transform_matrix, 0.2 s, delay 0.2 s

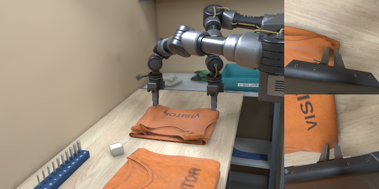R 368 -38 956, 0 0 -100, 20 -98 0, 15. L 653 15 956, 5 2 -100, 20 -98 -1, 15. Base. Camera -75 1183 1470, 54 -78 -32, -84 -54 -8
right matrix: 0.980 0.197 -0.001 0.368 0.197 -0.980 0.003 -0.038 0.000 -0.003 -1.000 0.956; gripper: 0.015
left matrix: 0.978 0.201 0.049 0.653 0.201 -0.980 0.016 0.015 0.051 -0.006 -0.999 0.956; gripper: 0.015
base: 0.000 0.000 0.000

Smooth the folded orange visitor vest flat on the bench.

right matrix: 0.980 0.197 0.001 0.368 0.197 -0.980 0.004 -0.038 0.002 -0.004 -1.000 0.929
left matrix: 0.979 0.200 0.050 0.652 0.199 -0.980 0.016 0.015 0.052 -0.006 -0.999 0.929
